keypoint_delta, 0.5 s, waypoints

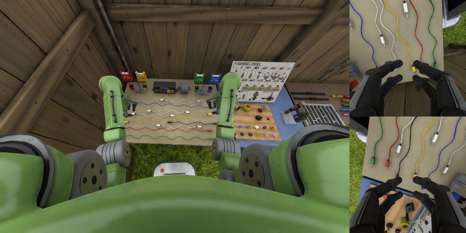R 257 662 383, 0 100 0, -35 0 94, 22, tips 18 -19 147, 18 19 146, -18 19 146, -18 -19 146. L -289 664 365, 0 100 1, -28 1 -96, 22, tips 18 19 146, 18 -19 146, -18 -19 146, -18 19 146. Base. Camera 819, 0 90 45, 100 0 0

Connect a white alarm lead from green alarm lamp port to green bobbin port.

R501499498501500496498500504i500500500m500500500r500500500 L501499499499500495501500503t500500500i500500500m500499500r500500500 B508512449
